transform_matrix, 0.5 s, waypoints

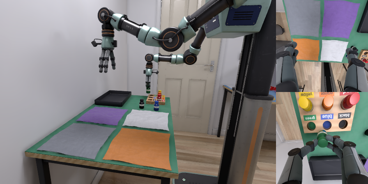R 465 -419 124, 0 0 -100, 0 100 0, 18, tips 0 -18 145, 12 17 146, -12 18 147. L 613 125 315, 0 0 -100, 0 -100 0, 126, tips 0 75 145, 12 -74 147, -12 -74 147. Base. Camera 341 850 386, 16 -96 -24, -98 -17 2
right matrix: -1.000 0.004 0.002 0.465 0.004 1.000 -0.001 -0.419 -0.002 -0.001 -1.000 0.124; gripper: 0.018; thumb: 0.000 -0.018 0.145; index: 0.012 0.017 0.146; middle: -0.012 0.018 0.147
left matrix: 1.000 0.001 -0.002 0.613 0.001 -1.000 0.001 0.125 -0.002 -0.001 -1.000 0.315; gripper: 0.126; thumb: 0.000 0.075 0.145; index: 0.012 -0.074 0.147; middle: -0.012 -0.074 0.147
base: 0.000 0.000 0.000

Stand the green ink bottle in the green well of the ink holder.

right matrix: -1.000 0.004 0.001 0.439 0.004 1.000 -0.003 -0.464 -0.001 -0.003 -1.000 0.106; gripper: 0.003; thumb: 0.000 -0.006 0.141; index: 0.012 0.009 0.143; middle: -0.012 0.008 0.143
left matrix: 1.000 0.001 -0.001 0.613 0.001 -1.000 0.001 0.125 -0.001 -0.001 -1.000 0.315
